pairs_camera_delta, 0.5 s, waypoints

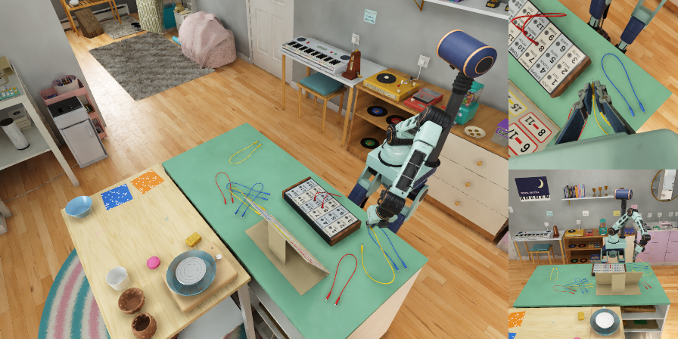R 507 238 1424, 5 42 91, 100 -6 -2, 8. Base. Camera 1342, -6 -73 -68

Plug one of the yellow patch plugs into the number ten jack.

position x=-68 y=-82 z=+36 rotation rx=-19.6 ry=+0.1 rz=-1.7 grip=-8 | base forward=+0 left=+0 turn_left=+0.0
